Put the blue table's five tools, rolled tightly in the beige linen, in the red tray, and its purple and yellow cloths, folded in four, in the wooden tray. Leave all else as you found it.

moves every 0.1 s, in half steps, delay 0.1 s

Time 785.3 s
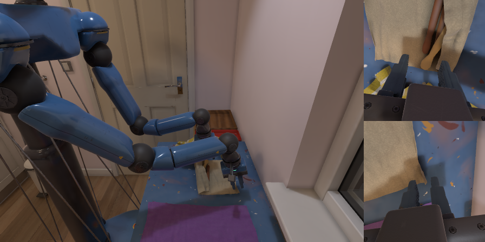C530 R551664389524597499597476496023e461603366 L523660429511599499401511509046e441620448

L492512494502514508496
L492510494502512508500
L492510494500512510496
L492510494500514510496
L494510496502512508500
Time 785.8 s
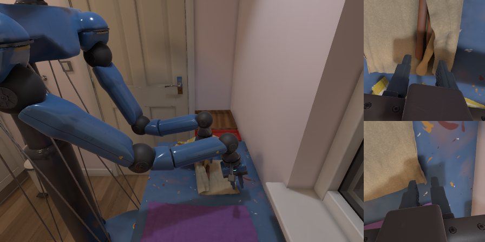C530 R551664389524597499597476496023e461603366 L521663428502600500402502522038e444618447

L496506498500508504496
L498502498
L498500500500500500496
hold
L500500500500500500496
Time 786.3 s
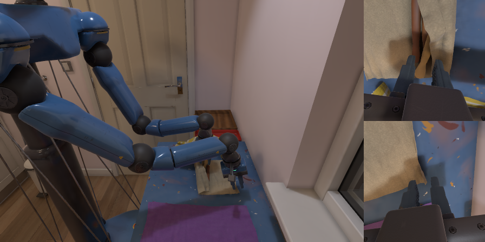C530 R551664389524597499597476496023e461603366 L520664427500600500403500525030e444618447

L502500500500502500500
L504504504500506500497
L504508506500508500500
L502508504500508500500
L500508502500506500500
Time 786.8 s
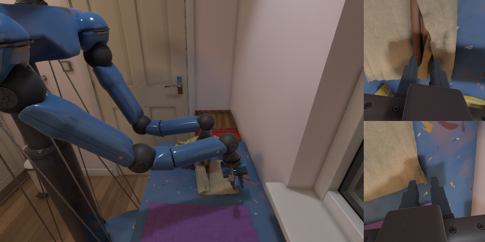C530 R551664389524597499597476496023e461603366 L521666428500600500405500531023e444618447

L500510502
L500512502
L500512500500500500497
L500510500
L500506500
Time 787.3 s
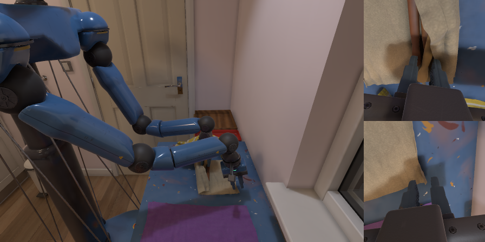C530 R551664389524597499597476496023e461603366 L521669428500600500405500531020e444618447

L500504500
hold
hold
L498500500500500500497
hold
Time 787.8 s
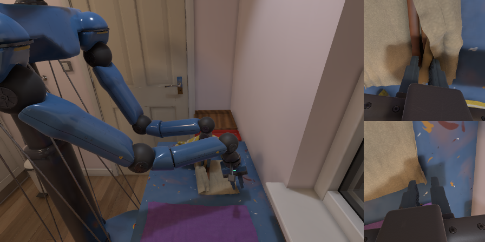C530 R551664389524597499597476496023e461603366 L521669428500600500405500531017e444618447

L498500500500500500497
hold
L498500500500500500497
hold
L498500500
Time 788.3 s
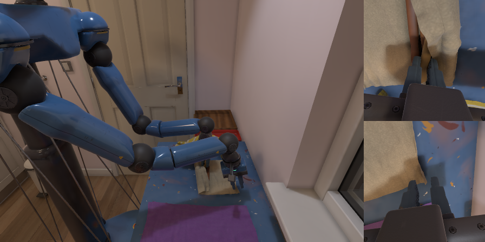C530 R551664389524597499597476496023e461603366 L521669428500600500405500531014e444618447

hold
hold
hold
hold
hold
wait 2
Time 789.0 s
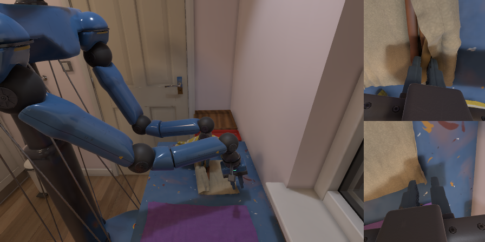C530 R551664389524597499597476496023e461603366 L521669428500600500405500531013e444618447

L500496502
L502492502
L504492502500498498500
L504494502500496498500
L506496502500494500500
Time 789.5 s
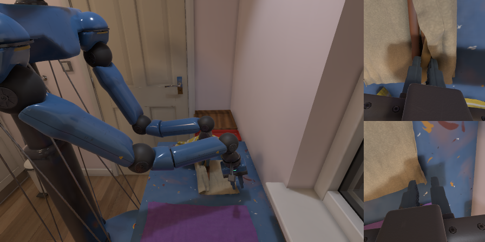C530 R551664389524597499597476496023e461603366 L521668429500600500405500530013e444618448

L508496502500490500500
L510496502500488500500
L510498502500488500500
L512498499500490500500
L512498499500490500500
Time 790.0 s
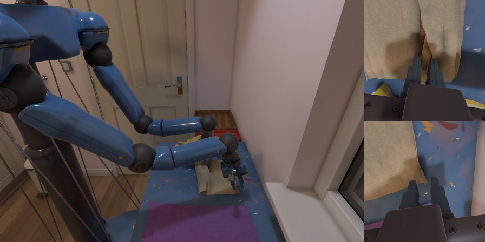C530 R551664389524597499597476496023e461603366 L524667429500600500402500520013e447617447

L512498499500488500500
L512498499500490500500
L510500500500492500500
L510500498500492500500
L510498496500494500500
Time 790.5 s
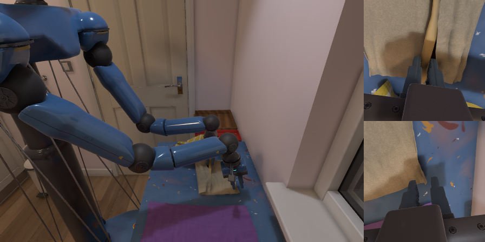C530 R551664389524597499597476496023e461603366 L528667429500600500401500511013e450615447

L510498496500494500500
L510500494500494500500
L508500494500496500500
L506498496
L502498498500498498500
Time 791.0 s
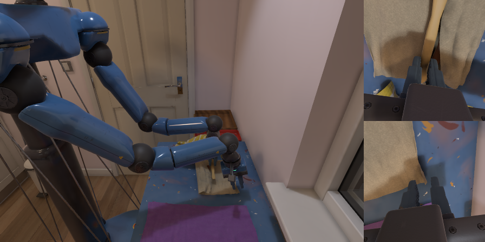C530 R551664389524597499597476496023e461603366 L530667428500600500400500507013e452614446

hold
L498500500500500500500
hold
L502502494
L503504486
L501506484500498500500
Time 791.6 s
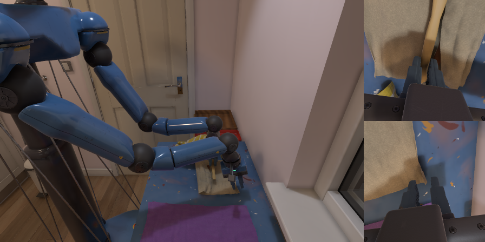C530 R551664389524597499597476496023e461603366 L530668426500600500400500506013e453614445

L499508486
L502506490500498500500
L502506492
L500508494
L498508496
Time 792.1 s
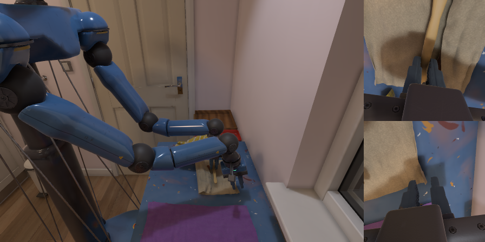C530 R551664389524597499597476496023e461603366 L531670423500600500400500504013e453613444

L500508498
L500510500
L500506500
L498504500
L500504500
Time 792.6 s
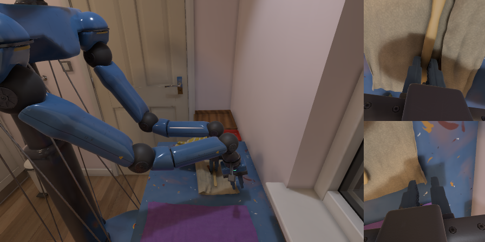C530 R551664389524597499597476496023e461603366 L531672423500600500400500504014e453613444

L500504500500500500506
hold
hold
L502502500
hold
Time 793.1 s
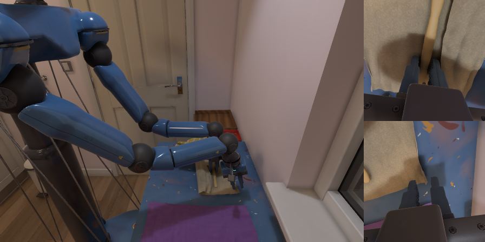C530 R551665389524597499597476496023e461603366 L531673423500600500400500504020e453613444

hold
hold
L498496500
L500492500
L500486498
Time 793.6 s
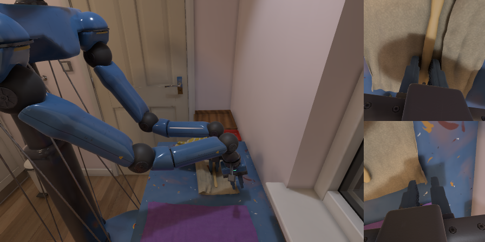C530 R551664389524597499597476496023e461603366 L531672423500600500400500504020e453613444

L500480498500500500503
L500474496
L500474496
L500484498
L498494500
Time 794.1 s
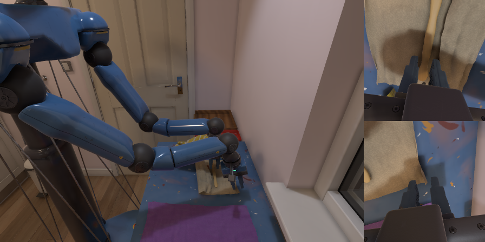C530 R551664389524597499597476496023e461603366 L531666422500600500400500504023e454613443

hold
L500500500
hold
hold
L492498492500498504516
L481496485500498510533
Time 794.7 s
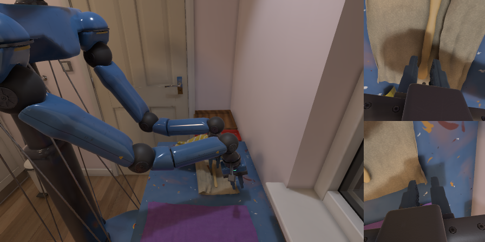C530 R551664389524597499597476496023e461603366 L530666421499600500400499504023e454612443

L479496481500498510500
L481498481500498510540
L483498485500500510536
L483498489500498510539
L486498493500498510500
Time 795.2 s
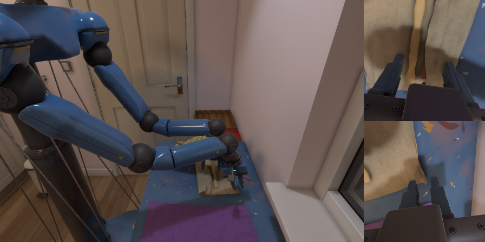C530 R551664389524597499597476496023e461603366 L525665417489599501401489502080e455611441

L490500496500498510500
L494504496
L494510498498500504500
L494518500
L496520502
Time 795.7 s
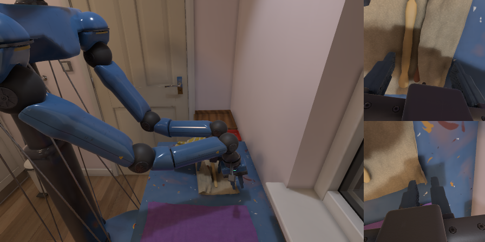C530 R551664389524597499597476496023e461603366 L523668416483599500401483502090e457610441

L496518500
L496514500500500502500
L494506500
L492500500
L488500501
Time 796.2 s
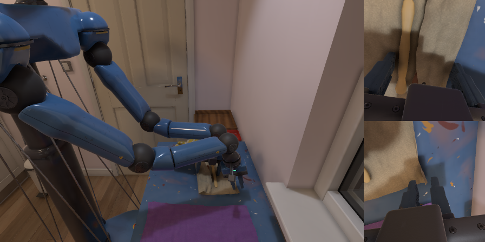C530 R551664389524597499597476496023e461603366 L522671416483598500402483502090e456611441

L486500501
L486500501
L486500501
L490502498502500494500
L494502498501500488500
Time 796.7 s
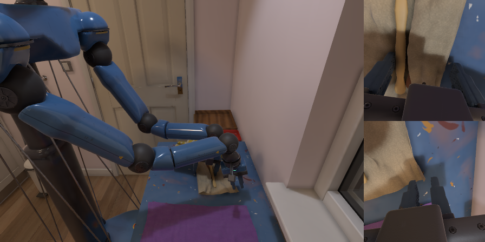C530 R551664389524597499597476496023e461603366 L518671416485599500401485501090e451614442

L496504500499500486500
L498506500499500484500
L498508500499500484500
L500506502499500486500
L500502500
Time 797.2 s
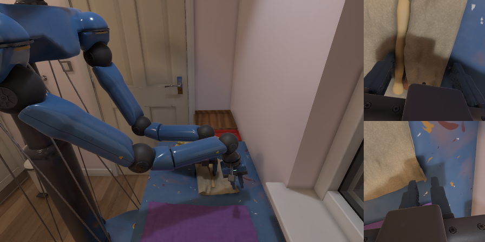C530 R551664389524597499597476496023e461603366 L518673416500600500400500501090e443618443

L500500498500500498500
L500500500
hold
L500500500500500500496
hold
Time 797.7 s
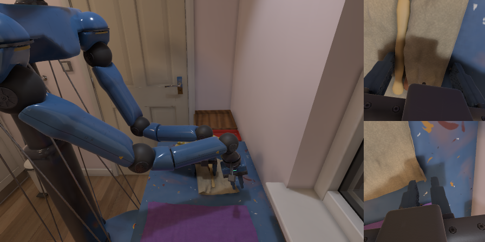C530 R551664389524597499597476496023e461603366 L518673416500600500400500501090e443618444

L502498500
L502498500500500500496
hold
L502500500500500500496
hold
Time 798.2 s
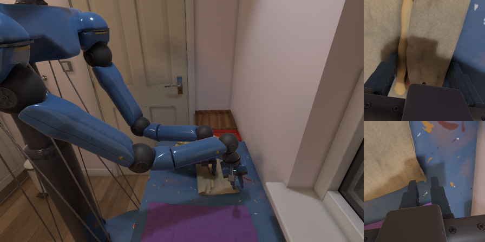C530 R551664389524597499597476496023e461603366 L518673416500600500400500501078e443618443

L500498500500500500496
L500498500
hold
L500500500500500500496
L498500500
